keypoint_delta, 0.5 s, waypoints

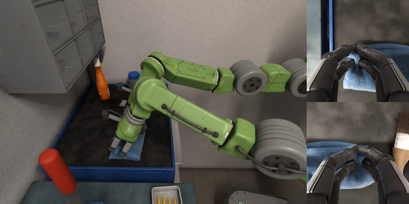R -110 464 507, -45 89 3, 4 -1 100, 0, tips 18 -4 147, 18 6 148, -18 13 148, -18 -7 146. L -128 464 360, -46 89 3, 6 0 100, 0, tips 18 3 147, 18 -7 148, -18 -11 148, -18 7 147. Camera 502, -1 61 79, 100 1 0

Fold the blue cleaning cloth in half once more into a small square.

R500500500t500519490i500472483m500469484r500524488 L495504501500501503499501503t500482490i500528483m500530484r500473485
